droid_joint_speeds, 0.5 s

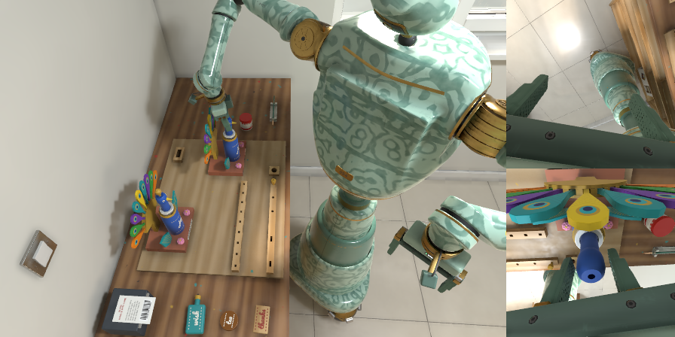R joints 34 103 -74 120 109 -66 70, 186 -472 231, -16 12 -98, -60 -80 0, 46. L joints 112 73 -110 138 126 -103 96, 291 288 387, 0 0 -100, 0 -100 0, 110. Torso joints 563. Base. Camera 709 253 1126, -39 -45 -80, -71 70 -5

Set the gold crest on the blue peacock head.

[0.14, 0.18, 0.10, 0.17, 0.21, -0.22, 0.07, 0.58, 0.01, 0.00, 0.00, 0.00, 0.01, 0.00, 0.00, 0.00, -0.002, 0.000, 0.000, 0.000]
